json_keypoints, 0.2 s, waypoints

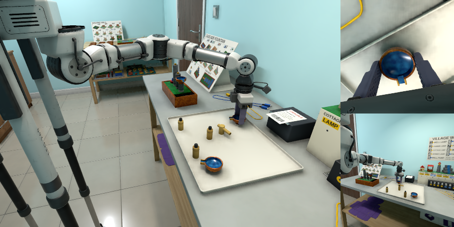R 830 -104 830, 0 0 -100, -38 -93 0, 54. Base. Camera 315 -689 1262, 29 83 -48, 93 -35 -4
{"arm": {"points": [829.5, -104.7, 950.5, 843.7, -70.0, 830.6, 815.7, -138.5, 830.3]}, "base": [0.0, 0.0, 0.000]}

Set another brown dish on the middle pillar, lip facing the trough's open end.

{"arm": {"points": [825.0, -91.1, 983.5, 835.9, -61.6, 863.6, 814.5, -119.7, 863.4]}, "base": [-0.1, -0.1, 0.000]}
